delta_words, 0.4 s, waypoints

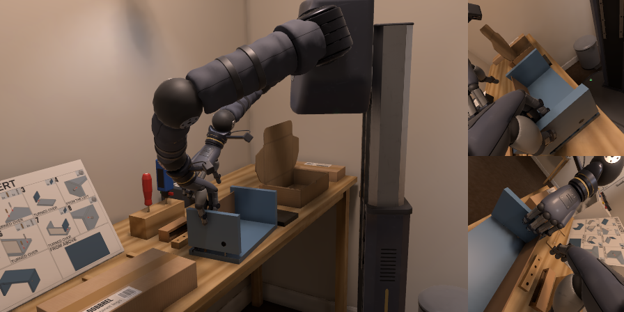R -101 420 1340, -10 99 12, -51 5 -86, 96, tips 15 -25 115, 21 119 116, 4 119 117, -13 120 114, -29 116 93. L -90 455 1181, 2 100 -5, -57 -3 -82, 10, tips 17 -34 124, 24 -59 125, 4 -57 125, -11 -55 121, -27 -57 109. Base. Camera 569, -1 23 97, 100 4 0

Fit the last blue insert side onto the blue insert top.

R right 0t499499500i500500499r500500500l500500500 L right 2 down 6 tipaway 0 close 10t501461480i496523489m500509496r500504499l500500500 B500500500
